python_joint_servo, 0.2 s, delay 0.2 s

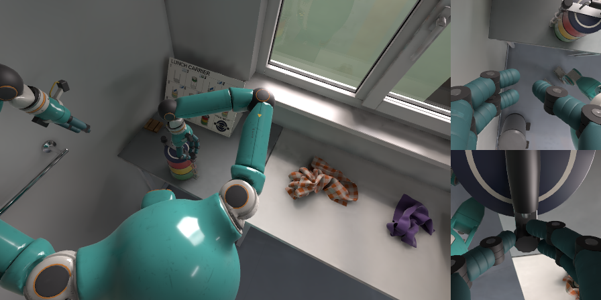R joints 100 64 -76 121 112 -97 133, 327 -178 215, -18 -15 -97, 56 -82 3, 15, tips 0 -19 145, 12 9 146, -12 19 147. L joints 117 65 -58 102 117 -100 116, 392 116 453, 20 -21 -96, -72 -69 0, 12, tips 0 15 145, 12 -14 147, -12 -14 147. Torso joints 484. Base. Camera -151 -88 997, 47 -24 -85, -41 -91 4
right.servo_j([1.750, 1.119, -1.332, 2.104, 1.949, -1.686, 2.329])
right.gripper.move(0.015)
right.move_thumb(0.000, -0.019, 0.145)
right.move_index(0.012, 0.009, 0.146)
right.move_middle(-0.012, 0.019, 0.147)
left.servo_j([2.043, 1.140, -1.005, 1.773, 2.046, -1.737, 2.019])
left.gripper.move(0.012)
left.move_thumb(0.000, 0.015, 0.145)
left.move_index(0.012, -0.014, 0.147)
left.move_middle(-0.012, -0.014, 0.147)
torso.move(0.484)
base.move(0.000, 0.000, 0.000)

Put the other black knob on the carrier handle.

right.servo_j([1.764, 1.123, -1.323, 2.099, 1.967, -1.700, 2.327])
right.gripper.move(0.035)
right.move_thumb(0.000, -0.029, 0.145)
right.move_index(0.012, 0.024, 0.147)
right.move_middle(-0.012, 0.025, 0.147)
left.servo_j([2.048, 0.938, -1.145, 1.727, 1.982, -1.647, 2.484])
